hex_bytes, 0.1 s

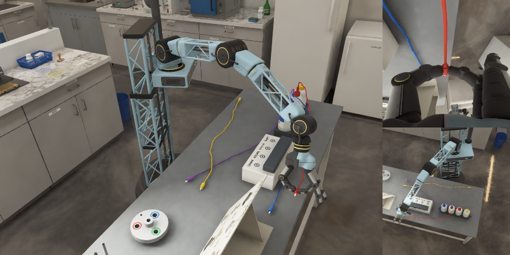R 378 974 954, -9 92 -39, 84 -14 -52, 7, tips 0 -18 157, 30 101 175, 0 12 161, -30 95 176. Base. Camera 1039, -3 55 83, 100 6 0

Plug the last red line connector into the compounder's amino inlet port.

7E08187A37BD8468D1FFF800800800800817803800800800800800800800800800
